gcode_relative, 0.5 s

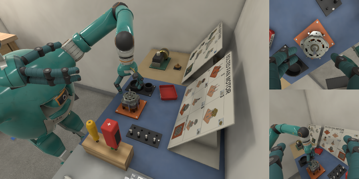R 386 -54 1213, 53 84 -9, 83 -54 -16, 126, tips 0 -75 146, 12 74 147, -12 74 147. L 443 177 938, 0 0 -100, -67 -74 0, 75, tips 0 46 145, 12 -45 146, -12 -45 146. Base. Camera 697 -286 1387, -33 68 -66, 92 39 -6

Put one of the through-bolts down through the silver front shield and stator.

T2 G91 G1 X24.4 Y-56.5 Z3.7 A0.0 B0.0 C0.0 S35.5
T2 M100 (thumb) 0.0 -12.0 -11.6
T2 M100 (index) 0.0 17.9 -9.8
T2 M100 (middle) 0.0 17.1 -9.8
